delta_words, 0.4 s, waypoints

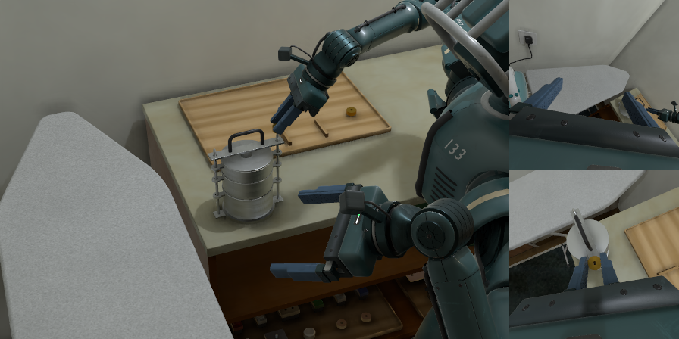R 27 994 1472, -61 79 -9, -15 0 99, 23. L 37 749 849, -81 40 43, 34 -28 90, 110. Base. Camera 1199, -1 60 80, 100 2 0

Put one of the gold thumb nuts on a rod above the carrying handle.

R left 2 down 10 tipaway 0 close 23 L right 0 B500500500
